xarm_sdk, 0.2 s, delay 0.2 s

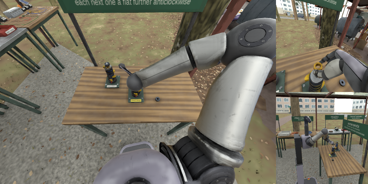R 503 -76 222, 58 30 -76, 46 -89 0, 13, tips 13 21 105, 13 56 105, 5 38 55, -8 35 49. Base. Head -11 57. Camera 120 -14 627, 54 -10 -84, -19 -98 0
arm.set_servo_cartesian([502.7, -76.0, 222.4, -180.0, -41.0, 27.6])
arm.set_gripper_position(142)
arm.move_thumb(12.9, 20.9, 104.6)
arm.move_index(12.7, 56.2, 105.3)
arm.move_middle(5.4, 37.6, 55.0)
arm.move_ring(-8.4, 34.9, 48.8)
base.move(0.0, 0.0, 0.0)
head.move(-11.0, 56.6)

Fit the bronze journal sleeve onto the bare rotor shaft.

arm.set_servo_cartesian([504.0, -72.4, 220.0, -179.8, -41.1, 27.9])
arm.set_gripper_position(0)
arm.move_thumb(12.9, 25.4, 103.6)
arm.move_index(13.2, 51.7, 104.3)
arm.move_middle(5.4, 37.1, 55.5)
arm.move_ring(-8.4, 34.9, 49.8)
base.move(0.0, 0.2, 0.0)
head.move(-11.1, 56.5)
